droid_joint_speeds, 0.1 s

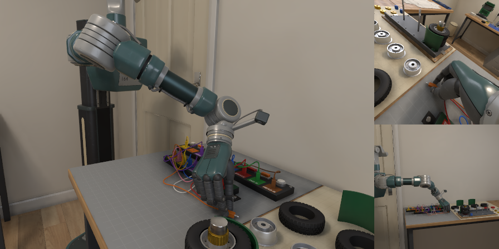R joints 90 32 -121 74 -119 80 -28, 658 -276 16, 30 -2 -95, -5 -100 0, 0, tips 15 37 125, 16 59 126, 7 44 74, -10 40 66, -22 39 60. Torso joints 642. Base. Camera 810 -708 293, -50 84 -21, 86 52 3

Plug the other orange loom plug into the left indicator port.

[0.00, 0.00, 0.00, 0.00, 0.00, 0.00, 0.00, 1.00, 0.009, 0.012, -0.010, 0.012, -0.011, -0.012, 0.000, 0.000, -0.010, 0.000, 0.000, -0.010, 0.000, 0.000, 0.000, 0.000, 0.000, 0.000, 0.00]
